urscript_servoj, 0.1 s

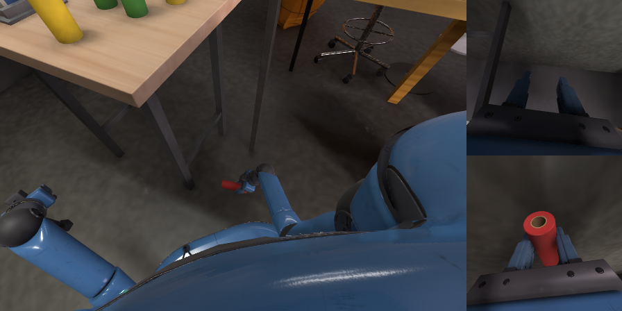R joints 10 -1 73 29 -66 -77, 436 -178 107, 20 41 -89, -84 53 6, 40. L joints 32 -3 133 0 -78 0, 474 458 486, 68 41 -60, -52 86 0, 47. Torso joints 142. Base. Camera 94 -23 1051, 48 -17 -86, -34 -94 0
servoj([0.1724, -0.0254, 1.2703, 0.5039, -1.1564, -1.3505]) # right
rq_move(148) # right
servoj([0.5545, -0.0469, 2.3295, 0.0081, -1.3576, -0.0080]) # left
rq_move(128) # left
set_torso([0.142])
set_base([0.000, 0.000, 0.0000])

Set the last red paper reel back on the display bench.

servoj([0.2033, -0.0232, 1.3244, 0.5366, -1.2083, -1.2096]) # right
rq_move(173) # right
set_base([0.000, 0.000, 0.0001])
